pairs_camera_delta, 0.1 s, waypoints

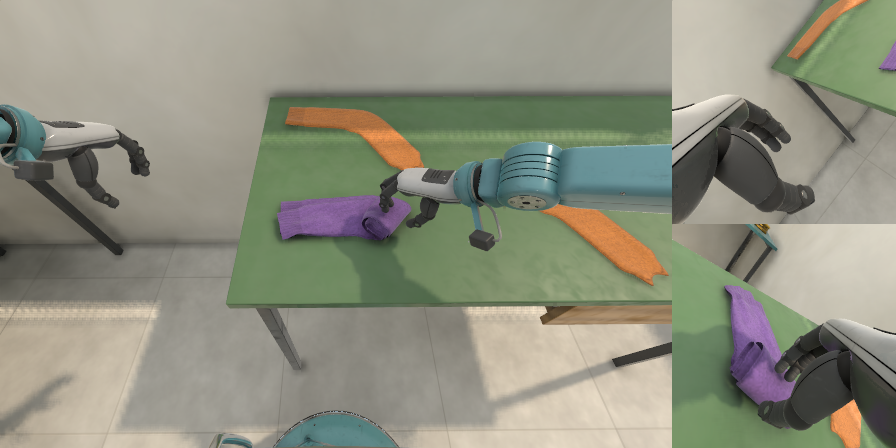R 118 -19 552, -18 47 87, -79 -59 16, 36, tips 15 21 124, 21 72 125, 4 72 125. L -339 -65 482, 0 58 81, -25 79 -57, 56, tips 15 -11 124, 21 -82 125, 4 -82 125. Base. Head 0 54. Camera 1287, 0 -58 -81

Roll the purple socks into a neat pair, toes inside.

R: position x=-1 y=+11 z=+33 rotation rx=-0.1 ry=+2.3 rz=+3.1 grip=-12 thumb thumb_x=+0 thumb_y=+6 thumb_z=+0 index index_x=+0 index_y=-7 index_z=+0 middle middle_x=+0 middle_y=-8 middle_z=+0 | L: position x=+0 y=+1 z=+0 grip=+1 thumb thumb_x=+0 thumb_y=+0 thumb_z=+0 index index_x=-1 index_y=+0 index_z=+0 middle middle_x=+0 middle_y=+0 middle_z=+0 | base forward=+0 left=+0 turn_left=+0.0 | head pan=-0.4 tilt=-0.1
